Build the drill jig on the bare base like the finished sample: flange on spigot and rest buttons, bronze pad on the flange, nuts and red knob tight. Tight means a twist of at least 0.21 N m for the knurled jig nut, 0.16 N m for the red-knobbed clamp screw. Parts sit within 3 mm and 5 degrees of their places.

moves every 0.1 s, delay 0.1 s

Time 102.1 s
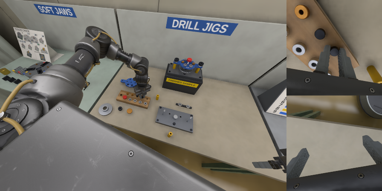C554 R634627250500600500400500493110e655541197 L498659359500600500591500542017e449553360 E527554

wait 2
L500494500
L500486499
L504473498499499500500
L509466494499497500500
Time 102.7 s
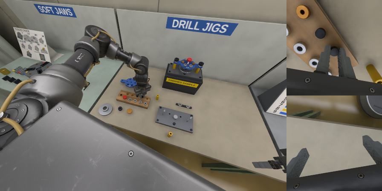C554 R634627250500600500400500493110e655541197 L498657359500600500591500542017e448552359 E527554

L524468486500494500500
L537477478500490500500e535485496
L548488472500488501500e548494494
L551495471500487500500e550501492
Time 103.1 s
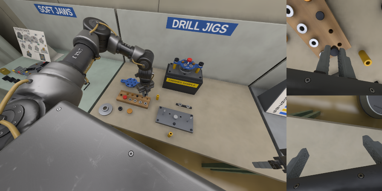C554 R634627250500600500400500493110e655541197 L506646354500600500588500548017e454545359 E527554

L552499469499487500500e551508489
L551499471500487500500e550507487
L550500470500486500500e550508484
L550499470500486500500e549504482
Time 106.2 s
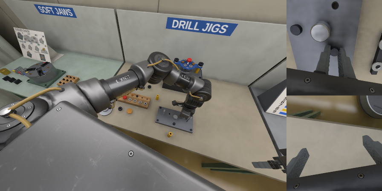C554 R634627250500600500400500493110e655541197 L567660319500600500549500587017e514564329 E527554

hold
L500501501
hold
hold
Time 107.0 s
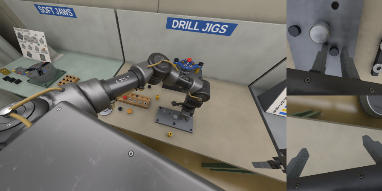C554 R634627250500600500400500493110e655541197 L567662319500600500549500587027e513565329 E527554

L499498500
L499493500
L500485501e501486503
L499471501
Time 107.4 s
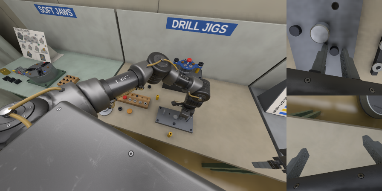C554 R634627250500600500400500493110e655541197 L567660319501600500549500587027e513565329 E527554

L497458502
L488451506
L477452512e477459522
L463465520e467461527
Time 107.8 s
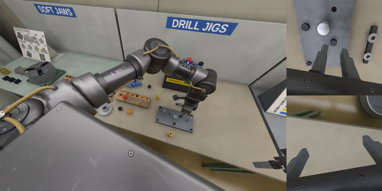C554 R634626250500600500400500493110e654541197 L564644320501600500549499587027e510554333 E527554

L453478525
L447493528
L446498529
L446503530
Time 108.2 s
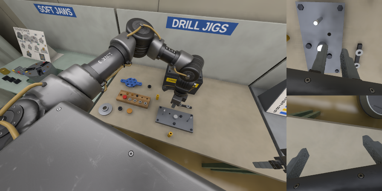C554 R634626250500600500400500493110e655541197 L548636330501600500549499587027e496542344 E527554

L445503530e448497524
L446503529e447496521
L446502529e447494517
L446503529e447498514
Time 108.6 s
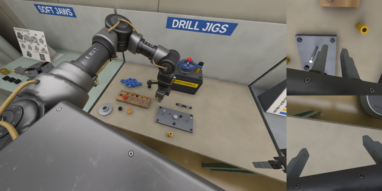C554 R634627250500600500400500493110e655541197 L527638341501600500549500587027e476542354 E527554

L446503529
L446502529
L446503529
L447505529
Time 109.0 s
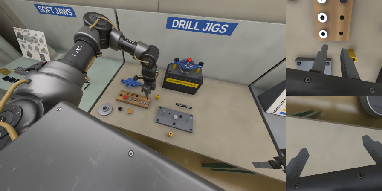C554 R634627250500600500400500493110e655541197 L507639352501600500549500587027e455542359 E527554

L451509527e453502500
L462518520
L475526514
L488527506
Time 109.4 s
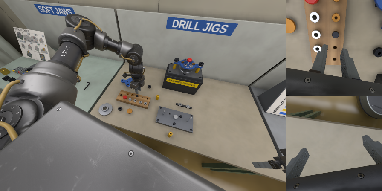C554 R634627250500600500400500493110e655541197 L490644361501600499549500587027e438543359 E527554

L496521503
L500511500501500500500
hold
hold
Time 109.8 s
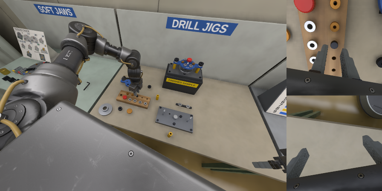C554 R634627250500600500400500493110e655541197 L488651362501600500549500587027e436549359 E527554

L500500500
hold
L500503500
L500506500
L500512500500500501500
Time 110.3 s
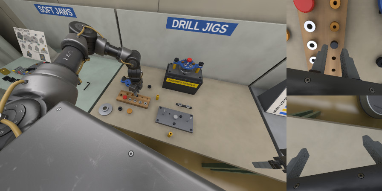C554 R634627250500600500400500493110e655541197 L488651362501600500549500587027e436549359 E527554

L501517500
L501518499
L500515500
L499510500
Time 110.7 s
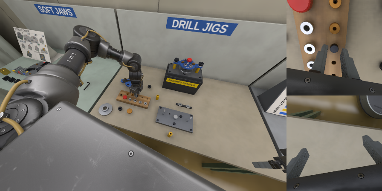C554 R634627250500600500400500493110e655541197 L488657362500600500549500587027e438553359 E527554

hold
hold
hold
L500500500500500500473
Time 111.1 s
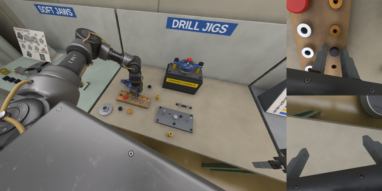C554 R634627250500600500400500493110e655541197 L488659362500600500549500587027e438555359 E527554

hold
L500500500
hold
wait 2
L500494500
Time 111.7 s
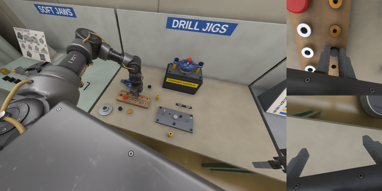C554 R634627250500600500400500493110e655541197 L488659362500600500549500587017e438555359 E527554

L501486499
L505474497e501480500
L512466492
L526468484
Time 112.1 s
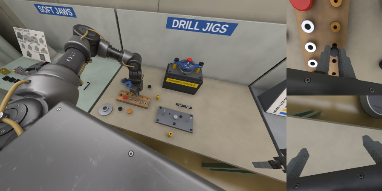C554 R634627250500600500400500493110e655541197 L489653361500600500549500587017e438552359 E527554

L539477476499500500500
L548485471
L549488469e548494497
L549489469e551493494
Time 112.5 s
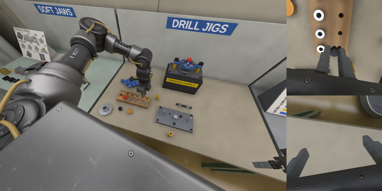C554 R634627250500600500400500493110e655541197 L504644352500600500549500587017e448546359 E527554

L550488468e552493491
L550488469e551496489
L549488469e550495486
L549489469e550495483
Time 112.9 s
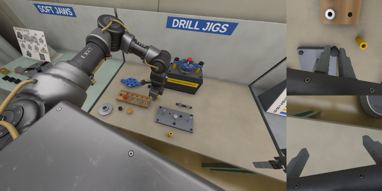C554 R634626250500600500400500493110e655541197 L522639341500600500549500587017e468543356 E527554

L549492469
L547499471
L542509474
L531521480
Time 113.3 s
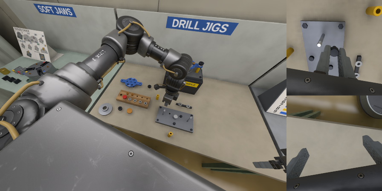C554 R634626250500600500400500493110e654541197 L541637329500600500549501587017e487542349 E527554

L521529487
L510536494
L505536497
L501530499e505519496
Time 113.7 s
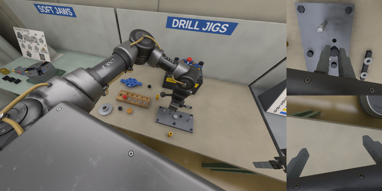C554 R634626250500600500400500493110e654541197 L548648325500600500549501587017e497551344 E527554

L500521500
L500511500
hold
hold
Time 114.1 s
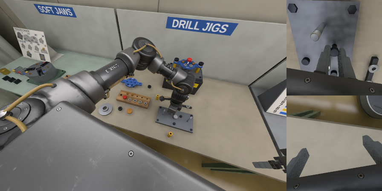C554 R634627250500600500400500493110e654541197 L549656324500600500549500587017e498557343 E527554

hold
L499500501
L499502501
L499504501
L499505500
L499505500
